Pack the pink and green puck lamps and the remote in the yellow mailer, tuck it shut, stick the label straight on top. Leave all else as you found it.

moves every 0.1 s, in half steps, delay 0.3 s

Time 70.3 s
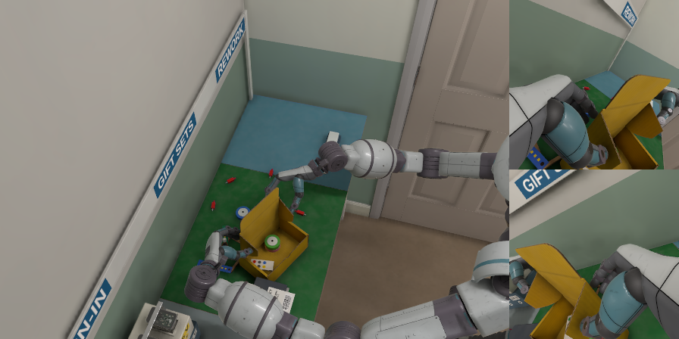C552 R499876506465555424410502543057t520517653i530595655m506594655e646893560 L467877468573555541551498414054t521480654i529406655m506406654e540859376

R482500481500484500500t501506500i500495500m500495500 L515500521500516500500t501492499i500504500m500502500
R479500481500488500500t501506500 L517502523500514500500t501485497i500509498m500505499
R484502485t501502500m500499500 L511500517t501489498i500507499m500504499e498496507
R490500488500502500500t501504499i500497499m500500499 L509500511500498500500t500496500i500502500m500502500e504504489
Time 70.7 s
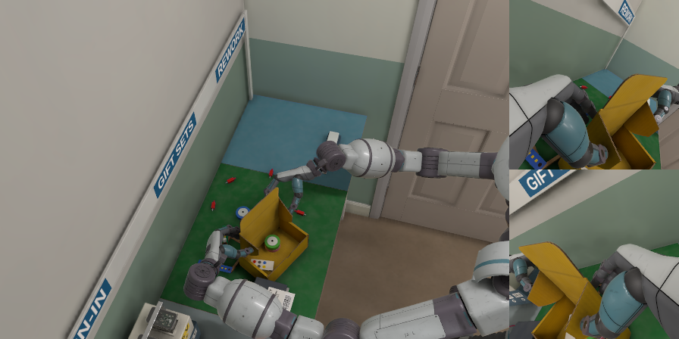C552 R498876505469555423408502539051t521520653i530592655m506592655e644892561 L469876470575555537546497411051t521478654i529407655m506406654e539859378

R492500488500508500500t501506499i500495499m500498499 L509498508500492500500i500501500m500501500
R495500491500512500500 L508500506500490500500
R495500494500514500500t501505500m500497500 L505500506500488500500t501498500i500502500m500502500
R493500495500514500500t501505500i500497500m500497500 L504502507500486500500m500502500
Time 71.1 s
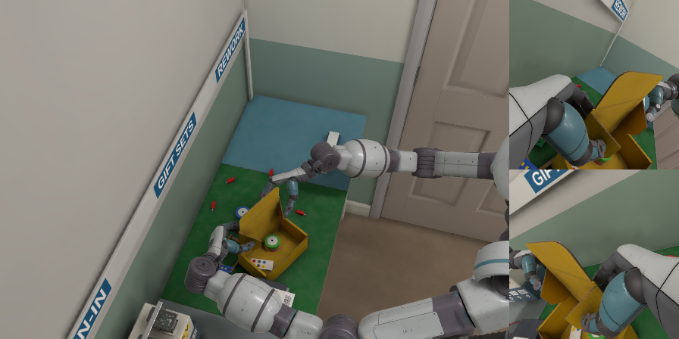C552 R495876502471555422407502536044t521524653i530587654m506589654e640890559 L471877473576555535544497410038t521470652i529413654m506410654e539858380

R493500495502512499500t501506500i500497500m500497500 L504502507502486499500t501498500i500502500
R493500495502512499500t501507499i500496499m500497500 L505500506503488500500t501497500m500502500
R493500495500512500500t501507499i500495499m500496500 L505500506501488502500i500502500
R495502497500512500500t501507498i500495499m500496499e500508487 L504500507500488500500t501497500i500502500m500502500
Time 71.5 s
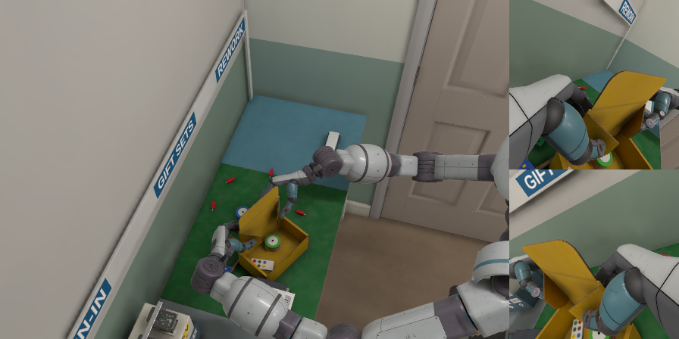C552 R494876501464555425411503545034t521530653i529583654m506586654e640893556 L472877475572555542552497415035t521468652i529414654m506412654e541861375

R495500497500512500500t501507499i500495500m500496500 L504500507500488500500t501496499i500503500m500502500
R495500497500512500500t501507499i500495499m500497499 L502500506500488500500t501495499i500504500m500503500
R495500497500512500500t501507499i500494499m500497500 L501502504500490500500t501494499m500503500
R495500497500510500500t501507499i500493499m500496500 L501500504500490500500t501494499i500504499m500503500
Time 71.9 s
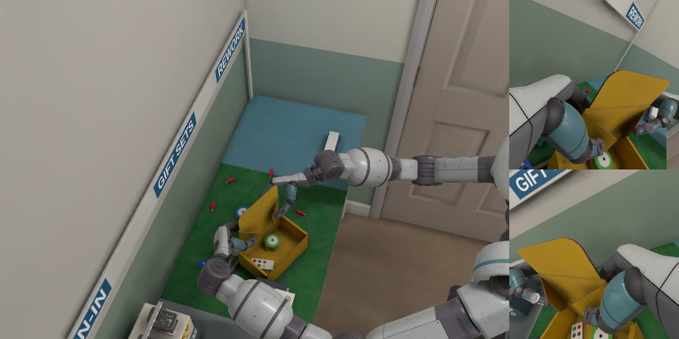C552 R492876501458556428415503552023t521536651i529578653m506581653e639895554 L472877476568555548559497419030t521466652i529417654m506414654e544865370

R495500497500510500500t501507499i500493499m500496500 L501500507500490500500t501494499i500504499m500503500
Rt501508498i500493498m500496499 Lt501494499i500505499m500503500
Rt501508498i500493498m500495499 L501500502t501495499
Rt501508498i500493498
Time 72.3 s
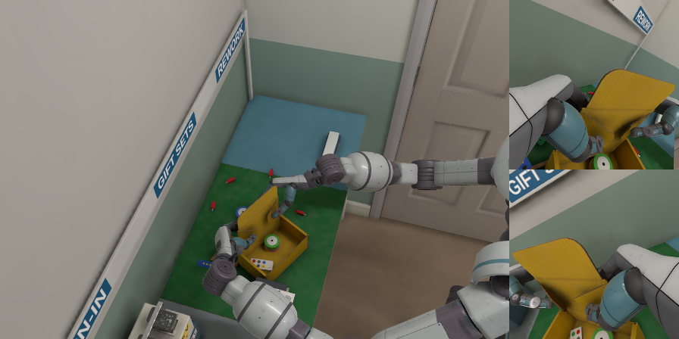C552 R491876501452555432419503559012t521542651i529573653m506577653e639897550 L472877477564556553565497424021t521461651i529421653m506418654e546866367

Rt501509498i500492498m500497500 Lt501498500i501500500
Rt501505499i500494499 Lt501497500i500502500m500502500
Rt501507498i500493498 Li500503500
Rt501509497i500492497m500497499 Lt501496500m500503500
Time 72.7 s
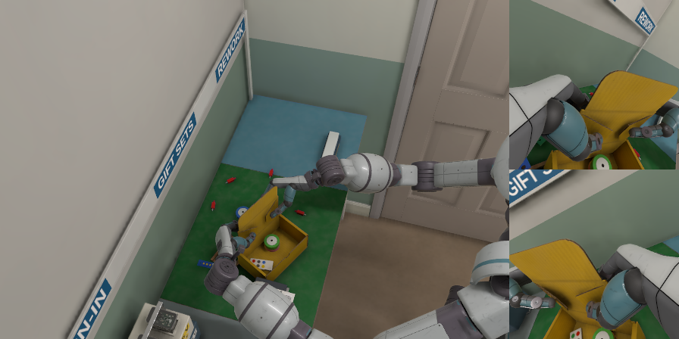C552 R491876501451555433420503560006t521545651i529571653m506572653e639898549 L472877478563556554566497425014t521457651i529424653m506420654e546867366

Rt501512496i500491497 Lt501496499i500503499
Rt501511497 Lt501496499i500504499m500503499
Rt501510497m500497499 Lt501496499
hold
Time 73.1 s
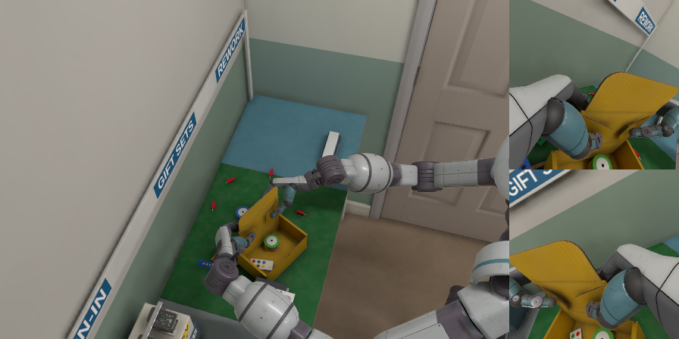C552 R491876500451555433420503560005t521545651i530570653m506571653e639898549 L472877478563555554566497425011t522456651i529426653m506423654e546867366

Rm500496499 Lm500501500
L503500500500498500500
R500500503500496500500 L504500499500496500500t501496499
R501500504500492500500 L507500499500492500500i500503499m500501500
R502500506500488500500t501511497 L513500500500488500500t501494499i500505499
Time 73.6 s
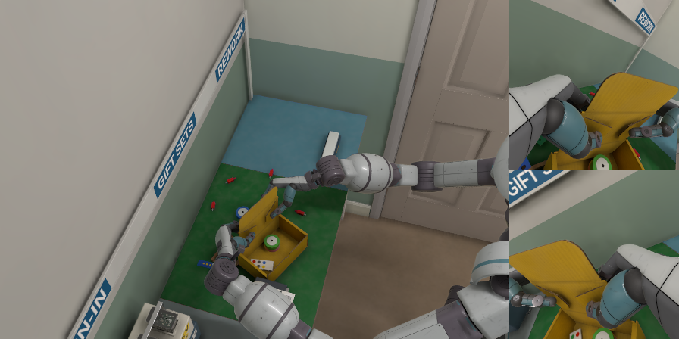C552 R490876500451555433420503560005t521545651i530570653m506571653e639898549 L472877478563555554566497425008t522454651i529427653m506425653e546867366

R505500509500486500500 L520500499501486502500t500497499i500503499
R506500513500482500500 L526500499503482500500t501494499i500505499m500501500
R504500515500478500500i500491498 L528500500502480499500t501492497i500507498m500502499
R504500515500478500500t501513496i499490497m500496498 L528500500500478500500t502489497i500508498m500503499
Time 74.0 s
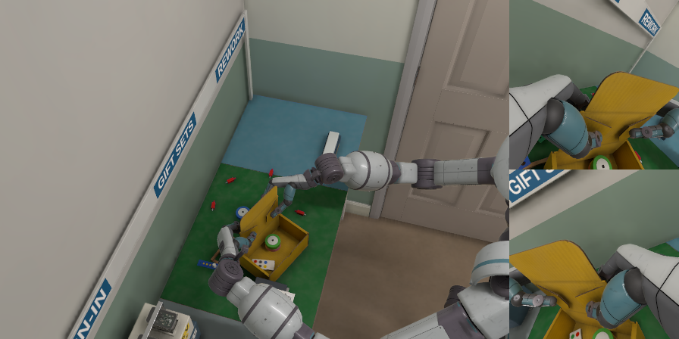C552 R491876501455556430417503556005t521544651i530570653m506570653e639896551 L473877478560556557571497429007t522454651i529427653m506426653e548869362

R506500513500478500500t501511497i499491497 L530500498500478500500t502487496i500509497e526502447
R506500510500478500500t501514496i499490496m501496498 L531500500502480499500t502485495i500511496m500504499e525500450
R503502510500482500500t501517495i500489496m501495498 L528500500502482499500t502485494i500512495m500505498
R504502507500484500500t501515495i500490496m501496498 L524502501500484500500t502483494i499514495m500507498
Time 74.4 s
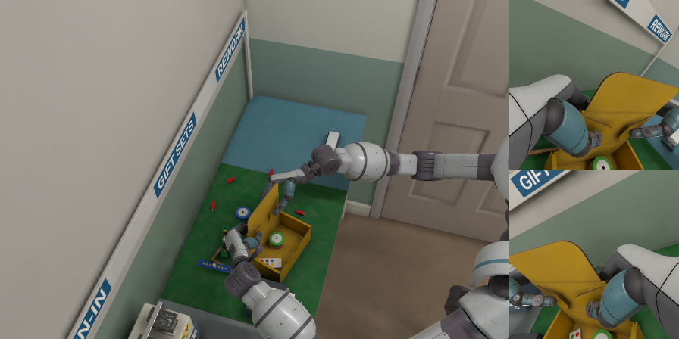C552 R492876503464556425411503545005t521544652i530569654m506570653e639891558 L478877478552556565579497439006t522453651i530428653m506426653e554872351

R502502506500488500500t501513496i500491497 L518500500500490500500
R501502504500492500500t501515495i500489496m500495498 L511500501500494500500m501506498
Rt501513495i500491496m500496498e498492507 L507500502t502485495i500511497m501504499
R500500500500498500500t501515495i500489496m500495498 Lt502489496i501509497m500502499
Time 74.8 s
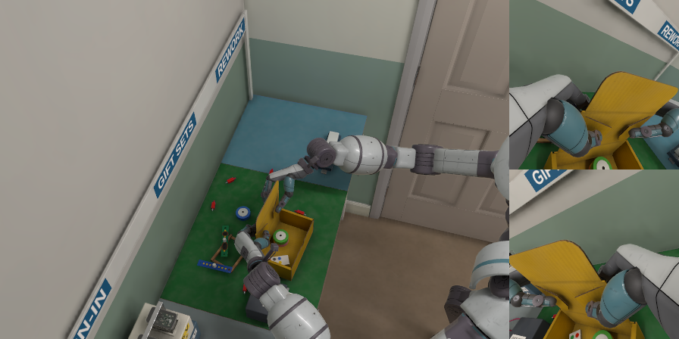C552 R494876505476556420405503530004t521544652i529569654m506570653e638887562 L484877478541556572588497453004t522452651i530428653m506427653e559872342

Rt501517494i499488495 L500500500502500499500t502487495i500510496m500503498
Rt501519493i499487495m500494497 Lt502484494i500512495m500504498
Rt501519494m500493497 L500500500t502482493i500513495m500505498
R504502499503500503500t501509498i500494498m500497499 L503500497501500504500t501492497i500506498m500502499
